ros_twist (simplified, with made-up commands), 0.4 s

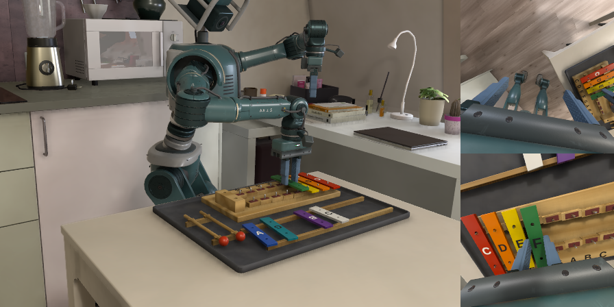R 358 -364 907, -1 0 -100, -73 -68 0, 26. L 417 2 1113, 0 0 -100, 0 -100 0, 110. Base. Camera 369 -1697 1334, -13 96 -26, 99 14 2

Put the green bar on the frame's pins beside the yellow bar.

right_twist: {linear: {x: 0.000, y: 0.001, z: -0.020}, angular: {x: 0.00, y: 0.00, z: 0.00}}
right_gripper: {position: 0.018}
left_twist: {linear: {x: 0.000, y: 0.000, z: 0.000}, angular: {x: 0.00, y: 0.00, z: 0.00}}
left_gripper: {position: 0.110}
cmd_vel: {linear: {x: 0.000, y: 0.000}, angular: {z: 0.000}}
